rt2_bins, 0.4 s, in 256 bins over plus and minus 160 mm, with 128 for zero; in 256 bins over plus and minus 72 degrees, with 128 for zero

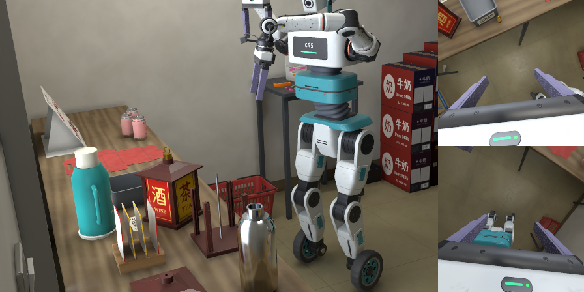R 357 -107 484, 0 0 -100, 0 -100 0, 128. L 607 144 309, 18 -12 -98, -54 -84 0, 128. Base. Camera 2005 1702 783, -58 -75 -31, -78 63 -7

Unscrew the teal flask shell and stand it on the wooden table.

0 128 128 128 128 128 128 0 128 128 128 128 128 128 0 140 128 130
